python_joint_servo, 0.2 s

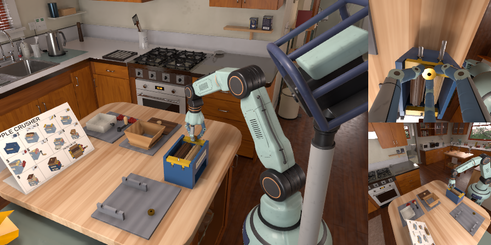R joints 46 23 95 5 58 168, 355 -363 1072, 0 0 -100, -81 59 -1, 23, tips 0 -20 147, 17 10 146, -17 10 146. Torso joints 307. Base. Camera 194 823 1845, 15 -85 -50, -99 -17 -1
arm.servo_j([0.802, 0.397, 1.659, 0.080, 1.014, 2.934])
arm.gripper.move(0.023)
arm.move_thumb(0.000, -0.020, 0.147)
arm.move_index(0.017, 0.010, 0.146)
arm.move_middle(-0.017, 0.010, 0.146)
torso.move(0.307)
base.move(0.000, 0.000, 0.000)

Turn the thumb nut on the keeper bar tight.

arm.servo_j([0.801, 0.398, 1.658, 0.079, 1.016, 2.932])
arm.gripper.move(0.008)
arm.move_thumb(0.000, -0.017, 0.146)
arm.move_index(0.014, 0.008, 0.145)
arm.move_middle(-0.015, 0.007, 0.145)
